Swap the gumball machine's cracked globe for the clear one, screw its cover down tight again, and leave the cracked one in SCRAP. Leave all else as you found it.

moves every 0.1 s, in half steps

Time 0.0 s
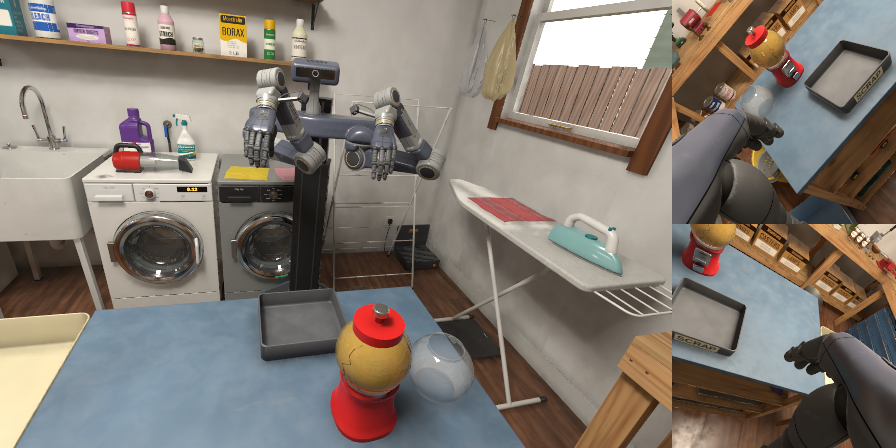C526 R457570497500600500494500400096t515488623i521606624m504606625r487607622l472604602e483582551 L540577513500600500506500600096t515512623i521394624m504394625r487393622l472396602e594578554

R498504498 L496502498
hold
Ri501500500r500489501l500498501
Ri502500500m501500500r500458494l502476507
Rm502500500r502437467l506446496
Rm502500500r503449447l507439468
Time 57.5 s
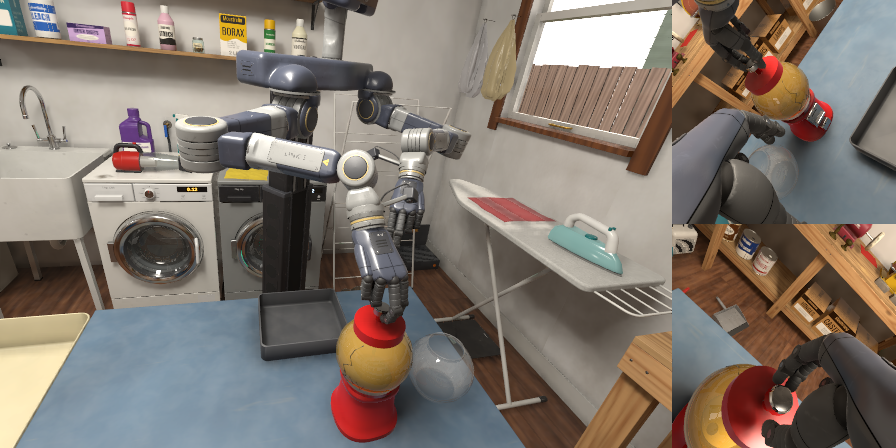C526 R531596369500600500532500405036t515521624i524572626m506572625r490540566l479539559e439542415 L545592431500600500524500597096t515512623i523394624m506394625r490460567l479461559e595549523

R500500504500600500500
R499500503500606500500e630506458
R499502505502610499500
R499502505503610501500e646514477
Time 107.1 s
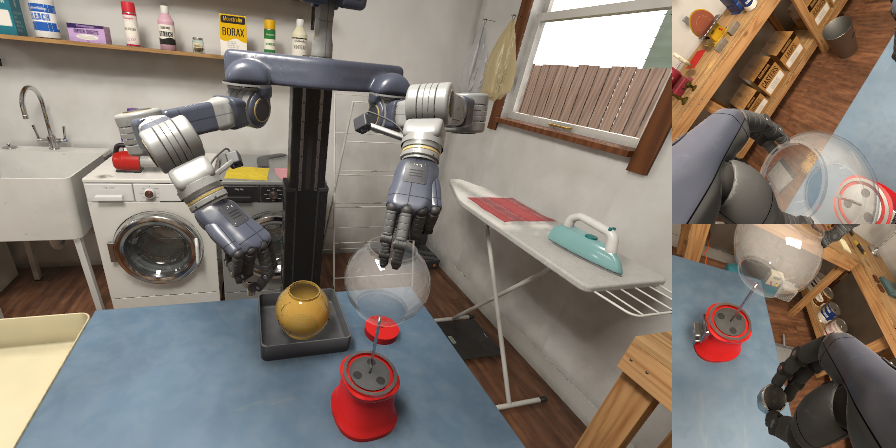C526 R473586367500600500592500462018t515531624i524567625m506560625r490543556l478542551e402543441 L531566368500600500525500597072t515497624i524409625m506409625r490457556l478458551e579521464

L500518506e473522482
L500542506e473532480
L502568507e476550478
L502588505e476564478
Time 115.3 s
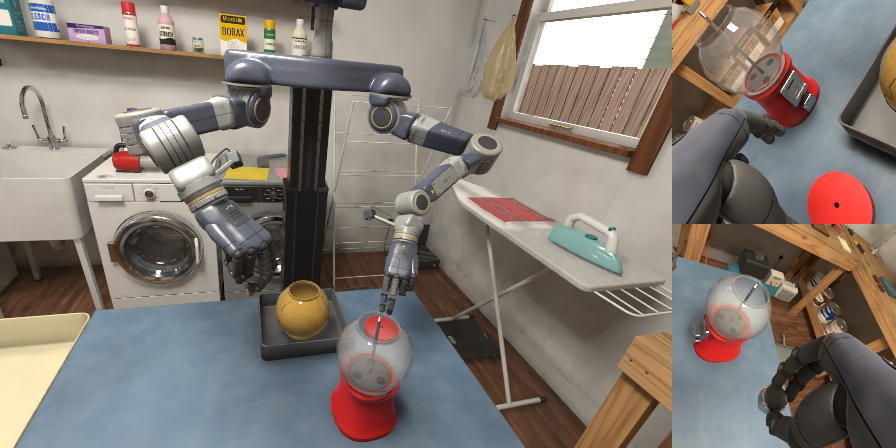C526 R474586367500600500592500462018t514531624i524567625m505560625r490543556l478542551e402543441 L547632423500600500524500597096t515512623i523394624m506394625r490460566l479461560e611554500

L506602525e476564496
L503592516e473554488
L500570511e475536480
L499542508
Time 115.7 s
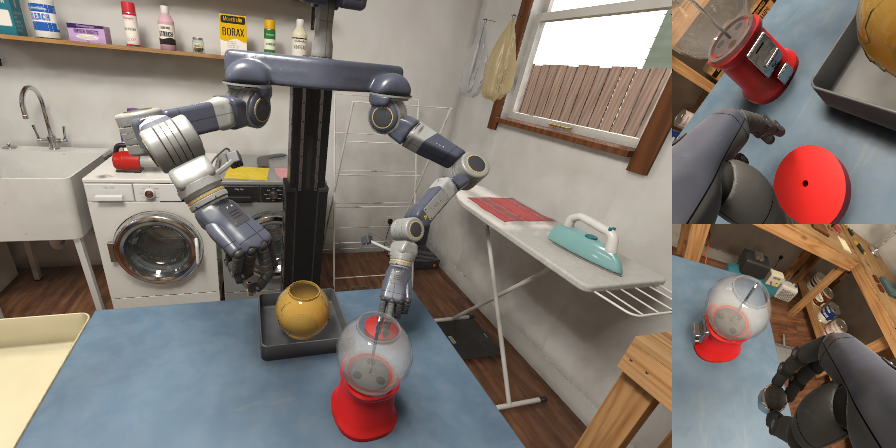C526 R474585367500600500592500462018t514531624i524567625m505560625r490543556l478542551e402543441 L548651426500600500525500597096t515512623i523394624m506394625r490460566l479461560e607567504

L500518506
hold
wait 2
L498502506
hold
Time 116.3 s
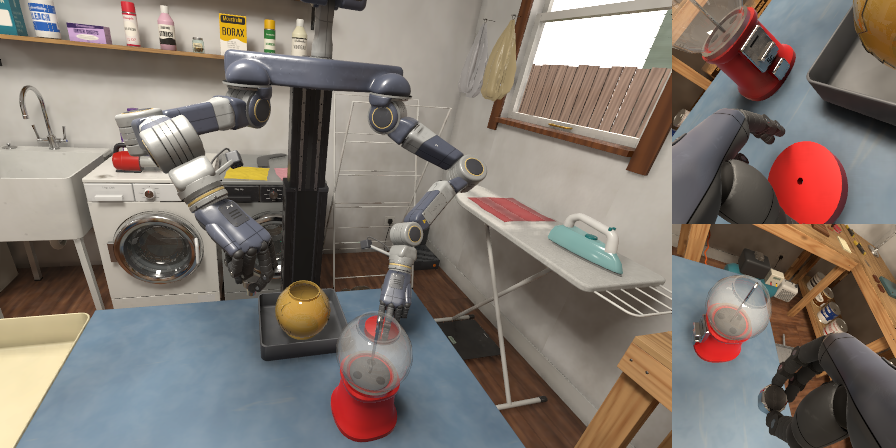C526 R474586367500600500592500462018t514531624i524567625m505560625r490543556l478542551e402543441 L548653426500600500524500597096t515512623i523394624m506394625r490460566l479461560e607569504

L497504508
L497504508
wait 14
Rt504515496i498487496m501497499
hold
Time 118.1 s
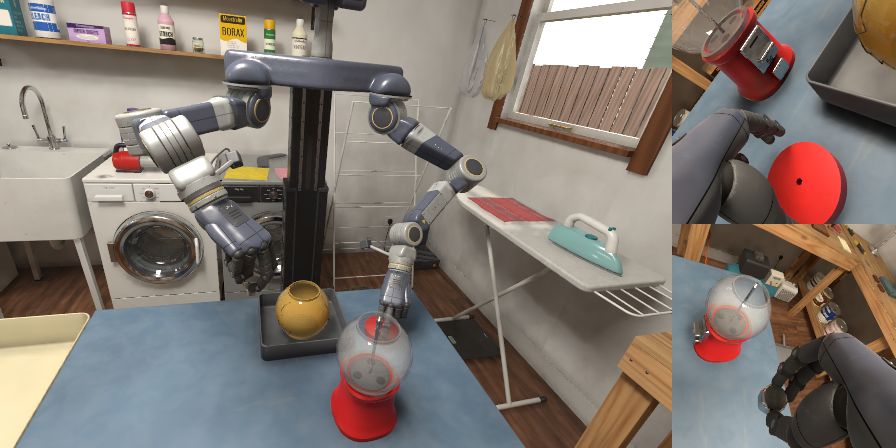C526 R474586367500600500592500462018t514531624i524567625m505560625r490543556l478542551e402543441 L548653426500600500524500597096t515512623i523394624m506394625r490460566l479461560e606569504

Rt504517495i498485496m500495499
hold
hold
hold
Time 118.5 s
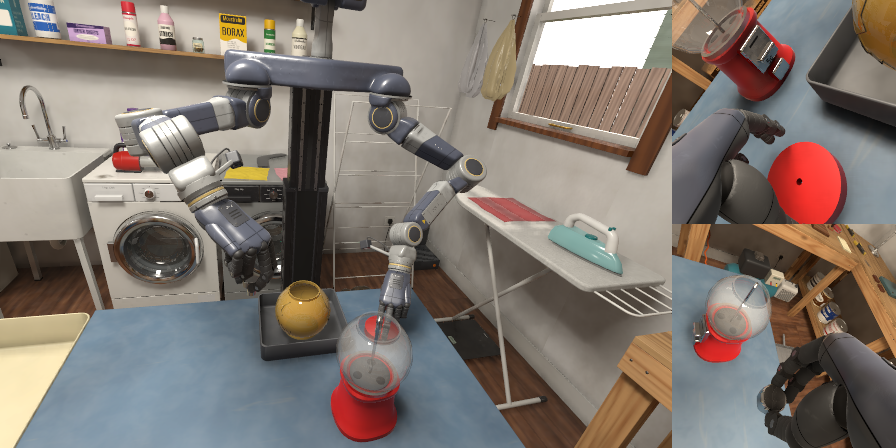C526 R474586367500600500592500462018t515530624i524566625m505559625r490543556l478542551e402543441 L548653426500600500524500597096t515512623i523394624m506394625r490460566l479461560e606569504

hold
hold
hold
Rt502518495m500497499
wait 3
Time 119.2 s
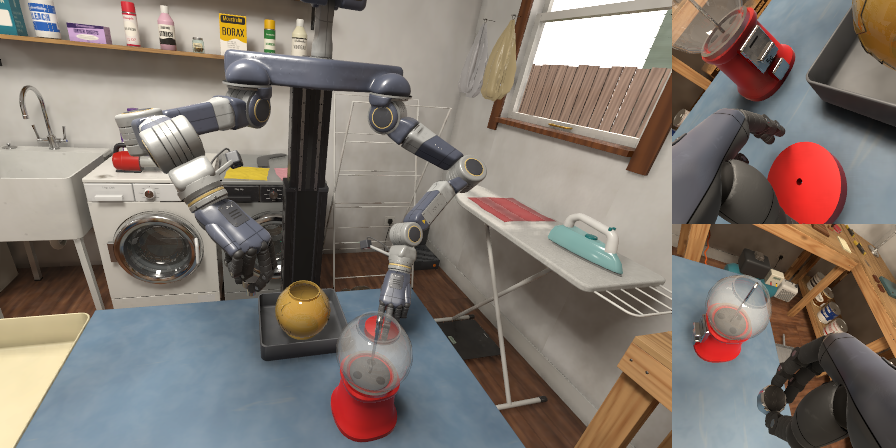C526 R474586367500600500592500462018t514530624i524566625m505559625r490543556l478542551e402543441 L548653426500600500524500597096t515512623i523394624m506394625r490460566l479461560e606569504

hold
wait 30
L497514508
L497526509
L498528510
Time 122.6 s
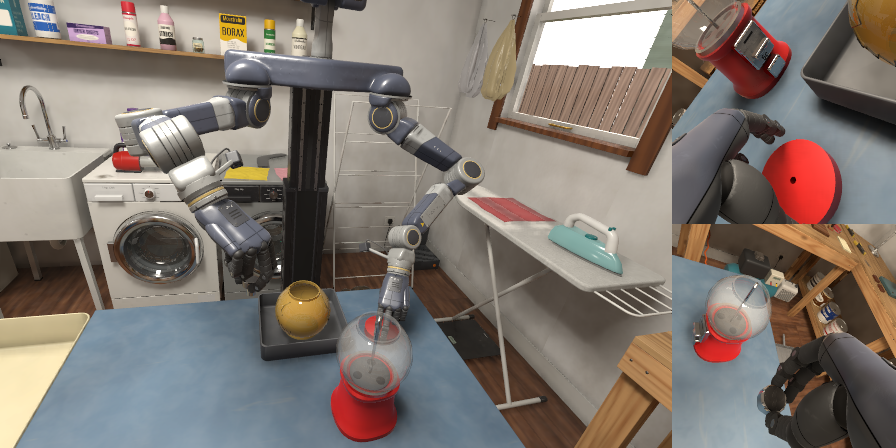C526 R473586367500600500592500462018t514530624i524566625m505559625r490543556l478542551e402543441 L547656426500600500524500597096t515512623i523394624m506394625r490460566l479461560e606571505

L500526506
L500518506
L500512506
hold
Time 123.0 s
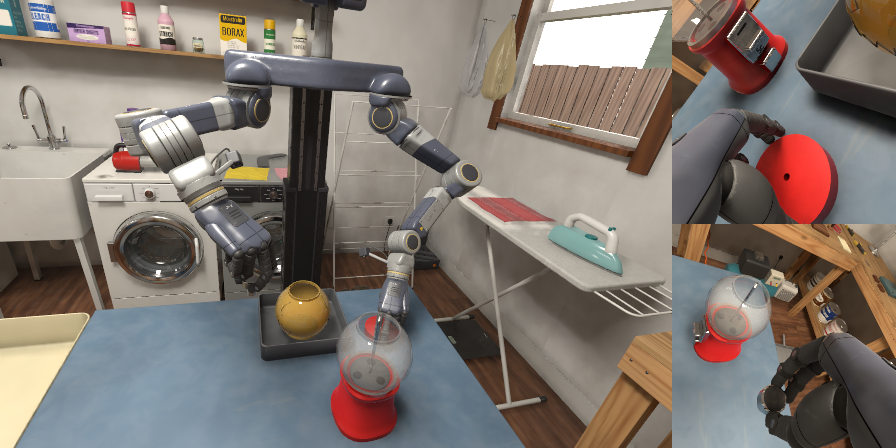C526 R474586367500600500592500462018t514530624i524566625m505559625r490543556l478542551e402543441 L548659426500600500524500597096t515512623i523394624m506394625r490460566l479461560e604573505

hold
hold
hold
hold
L499504508
hold
hold
L499502508
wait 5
Lt500490501i500509501m500505500
L499504508
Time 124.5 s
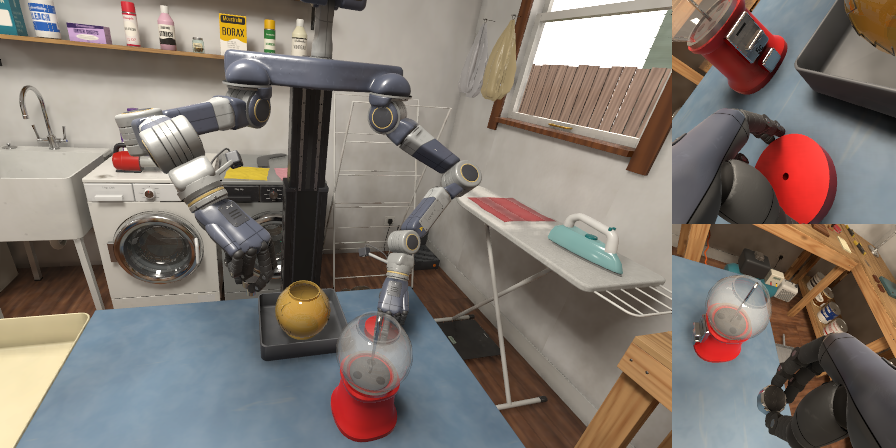C526 R474586367500600500592500462018t514530624i524566625m505559625r490543556l478542551e402543441 L547659426500600500524500597096t515512623i523395624m506394625r490460566l479461560e604573505

Li500508501m500505500
Lt500499500i500501500m500505500
L500504506m500505500
Lm500505500
Lt500495501i500503501m500501500
Lt500486501i500506501m500504500r500500499l500500499
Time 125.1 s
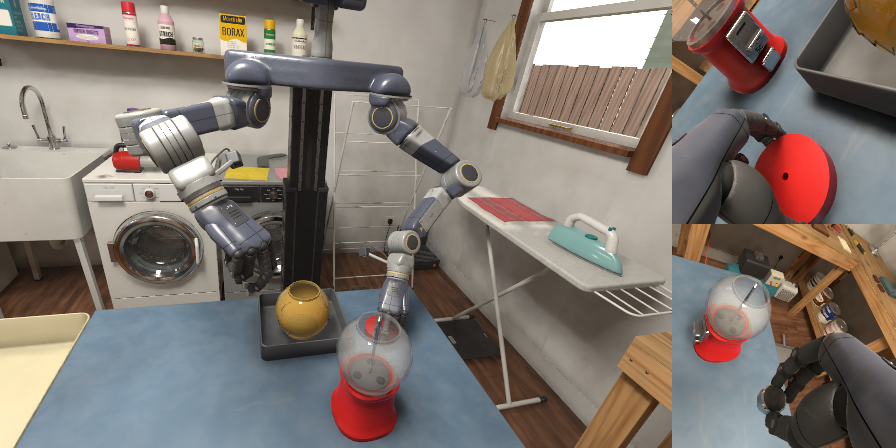C526 R473586367500600500592500462018t514530624i524566625m505559625r490543556l478542551e402543441 L547660426500600500524500597087t515504624i524402625m506402625r490460566l479461560e604573505

Lt500478501i500510501m500508500r500500497l501500497
Lt501473500i499513501m500511500
Lt501476501i499514502r500500497l501499497
Lt501475500i499515501m500513500r500500497l501499497
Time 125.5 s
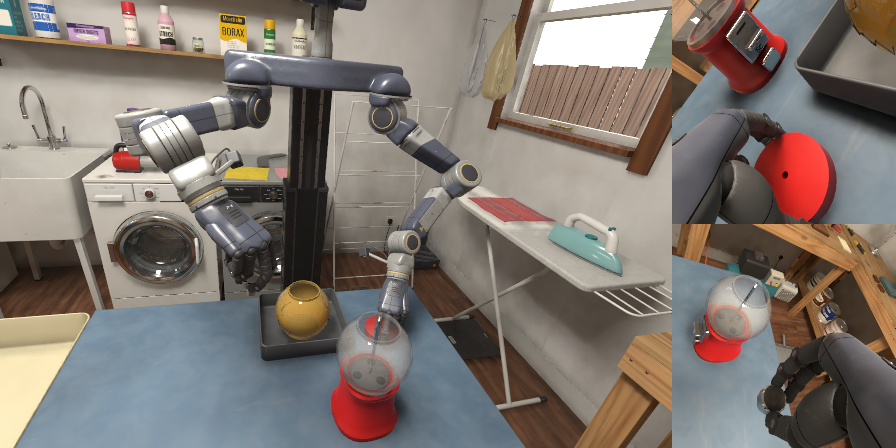C526 R474586367500600500592500462018t514530624i524566625m505559625r490543556l478542551e402543441 L548660426500600500524500597084t515501624i524402625m506402625r490460563l479461556e604573505

hold
Lr500500497l500500498
hold
L499502508r500500497l500500498
L499498508
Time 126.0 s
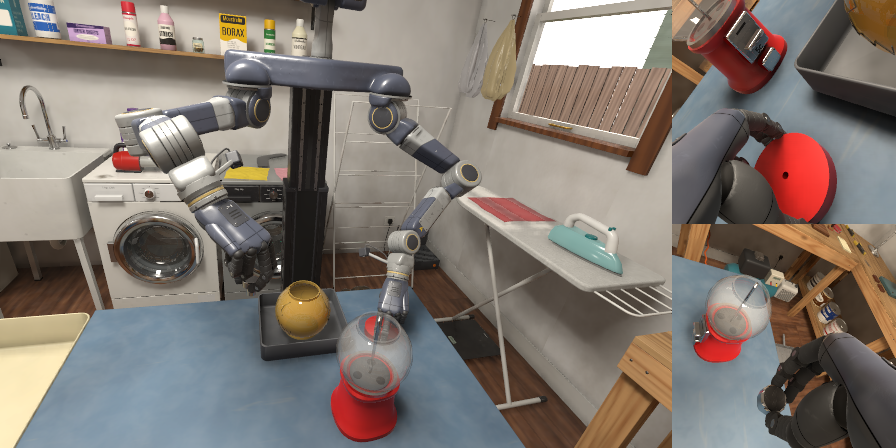C526 R474586367500600500592500462018t514530624i524566625m505559625r490543556l478542551e402543441 L548659426500600500524500597084t515502624i524403625m506403625r491460559l479460553e604573505

L499492508
L500480506r499499498l500499499
L500466506
L498444506
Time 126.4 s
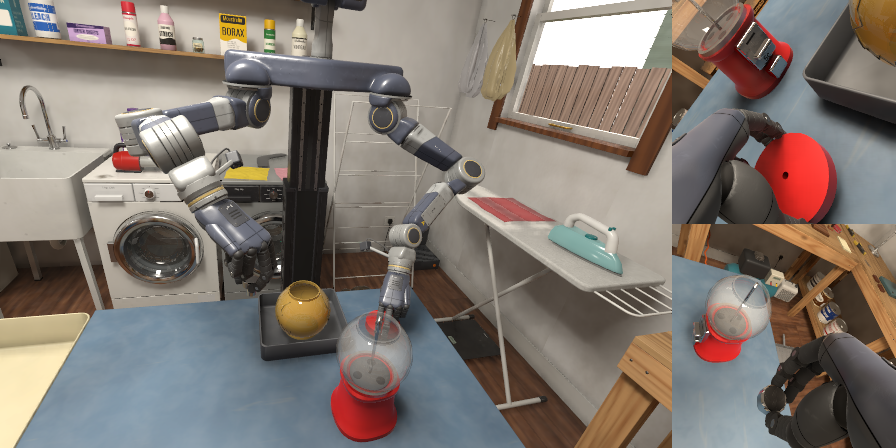C526 R474586367500600500592500462018t514530624i524566625m505559625r490543556l478542551e402543441 L548653426500600500524500597084t515502624i524403625m506403625r490459557l479459552e606570505

L499424504e515434459
L496408499r500498499l500499499e513420452
L493400491e508416448
L489400479e499410438
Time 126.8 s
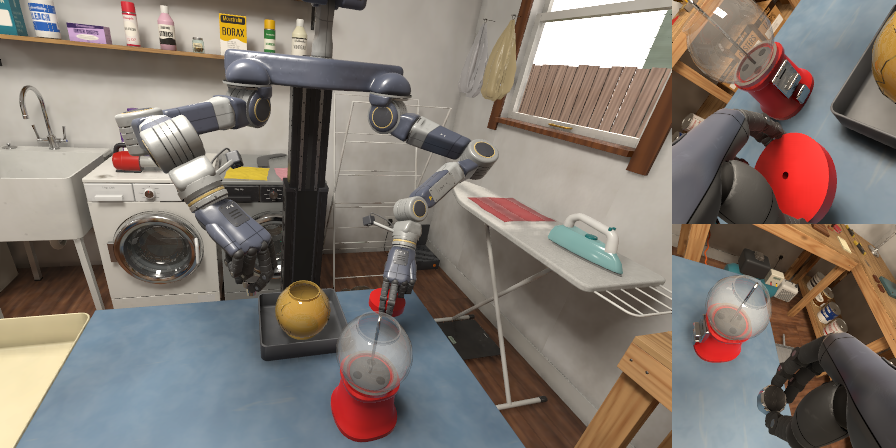C526 R474586367500600500592500462018t514530624i524566625m505559625r490543556l478542551e402543441 L547632424500600500524500597084t515502624i524403625m506403625r490457556l478458551e611556502

L486402467
L485402458
L483404458
L483406453e472434443
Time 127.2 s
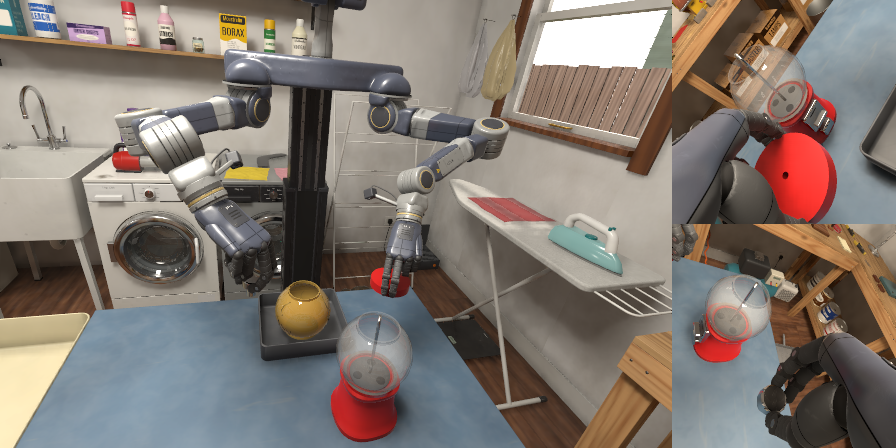C526 R474586366500600500592500462018t514530624i524566625m505559625r490543556l478542551e402543441 L544610414500600500525500597084t515502624i524403625m506403625r490457556l478458551e610539493

Re535498479 L482410449e465442445
L480422437e456462439
L475440423
L471458411
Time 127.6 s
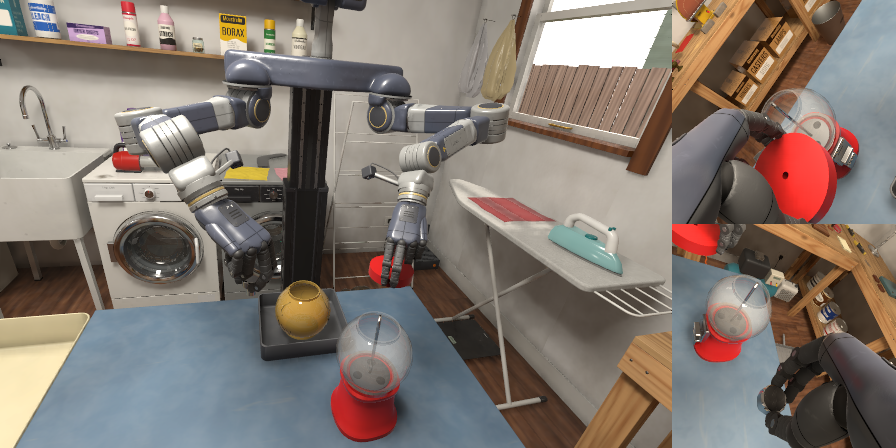C526 R473586367500600500592500462018t514530624i524566625m505559625r490543556l478542551e402543441 L539594397500600500525500597084t515502624i524403625m506403625r490457556l478458551e603527483

L470474406
L469488404e416528420
L469498404e404536420
L474508420e408546432
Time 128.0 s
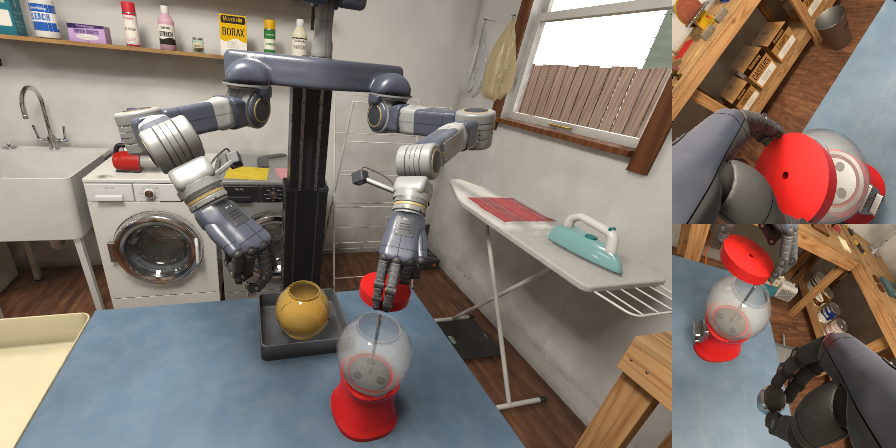C526 R473585366500600500592500462018t514530624i524566625m505559625r490543556l478542551e402543441 L532591374500600501525499597084t515502624i524403625m506403625r490457556l478458551e588529468

L484522451e426546452
L495524479e446538467
hold
hold
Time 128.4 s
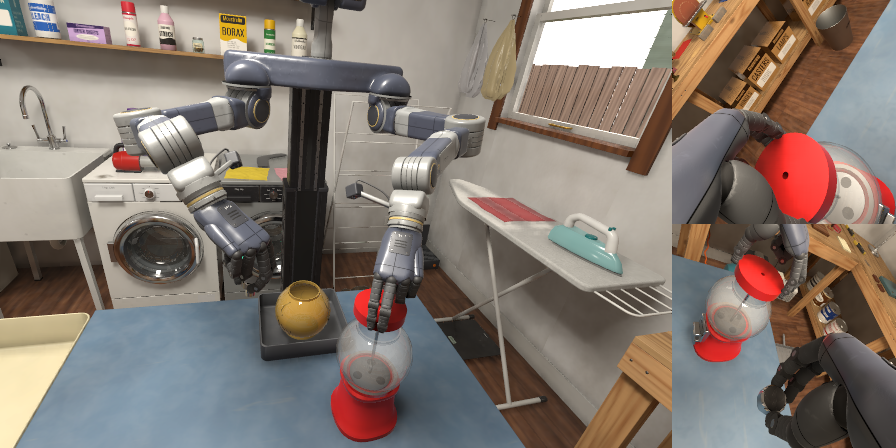C526 R473586366500600500592500462018t514530624i524566625m505559625r490543556l478542551e402543441 L530595369500600501525499597084t515502624i524403625m506403625r490457556l478458551e581533463

hold
hold
hold
hold
L501496503
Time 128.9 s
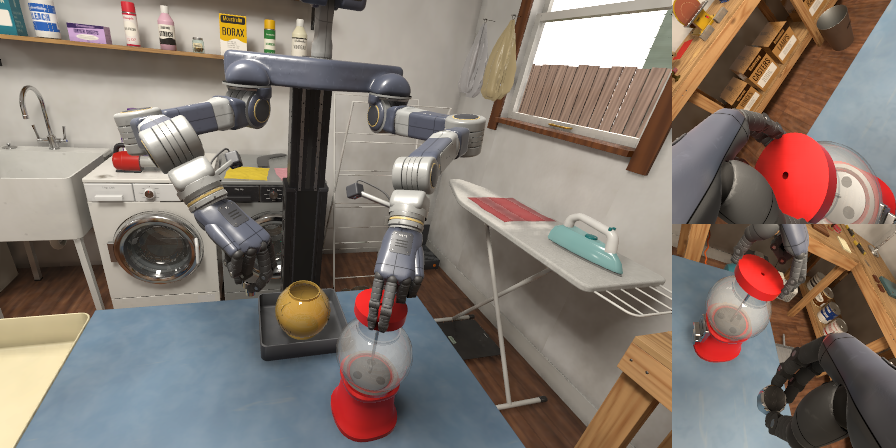C526 R473586366500600500592500462018t514530624i524566625m505559625r490543556l478542551e402543441 L531595369500600500525500597084t515502624i524403625m506403625r490457556l478458551e581533464

hold
hold
hold
L499500508
L499504508
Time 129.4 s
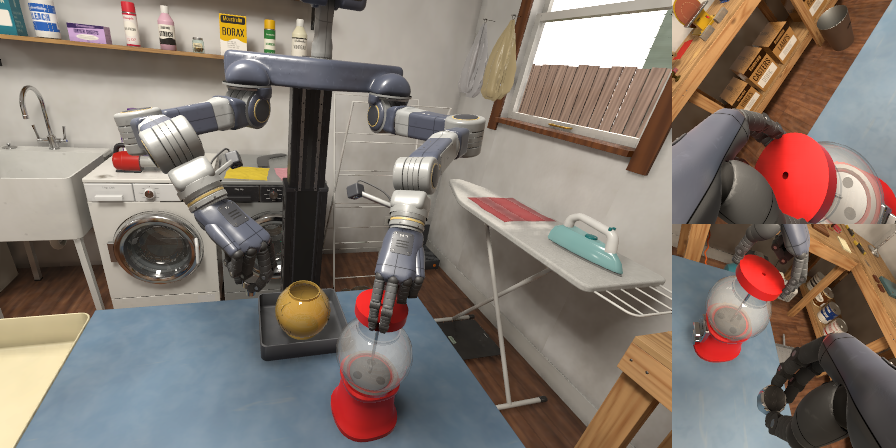C526 R473586367500600500592500462018t514530624i524566625m505559625r490543556l478542551e402543441 L531596369500600500525500597084t515502624i524403625m506403625r490457556l478458551e581533464

L500508506
L500510506
L499510508
L499512508t502475500i498515501m501512500
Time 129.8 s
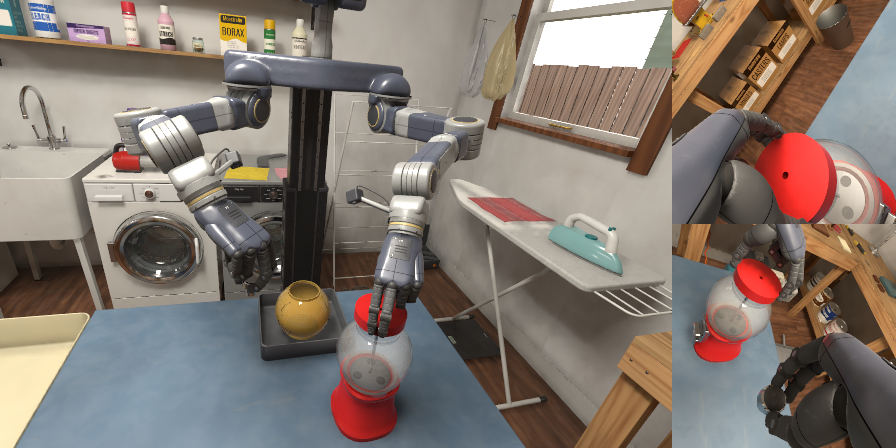C526 R473586366500600500592500462018t514530624i524566625m505559625r490543556l478542551e402543441 L531598369500600500525500597084t515502624i524403625m506403625r490457556l478458551e581535463

L500514506
L500516506
L499514508
L499514508
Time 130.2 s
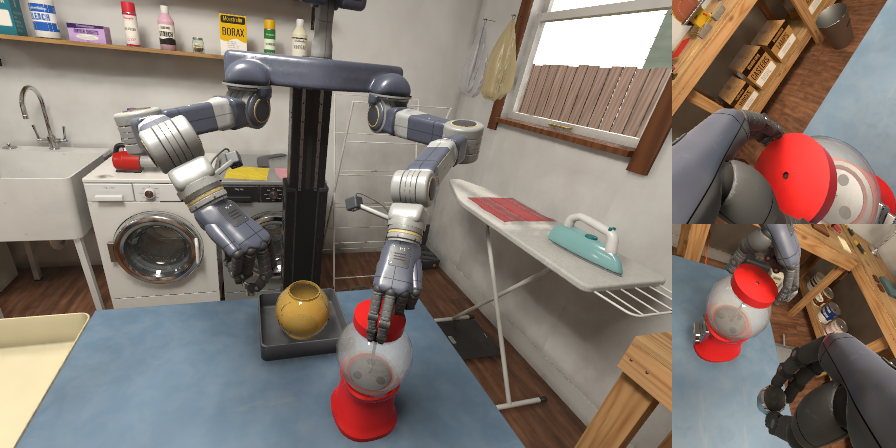C526 R473586367500600500592500462018t514530624i524566625m505559625r490543556l478542551e402543441 L531601369500600500525500597084t516502624i524403625m506403625r490457556l478458551e581537463

L499516508
L499516508
hold
L499506508
